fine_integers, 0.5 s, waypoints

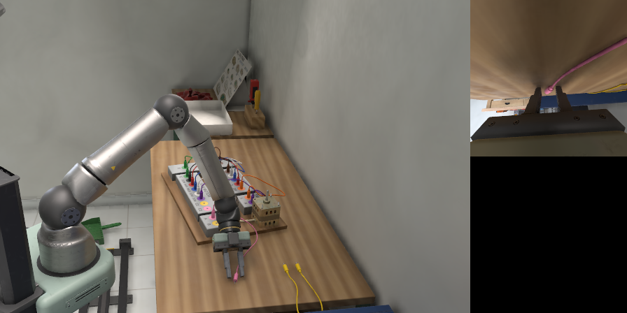R 383 -315 875, -49 -59 -64, 77 -64 0, 29. Base. Camera -537 -977 1805, 72 54 -43, 62 -79 5
38325,-31509,87533,23202,10818,-10886,2852,0,0,0

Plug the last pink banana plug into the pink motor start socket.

38199,-31664,86936,23286,10914,-10868,0,-5,-6,-3
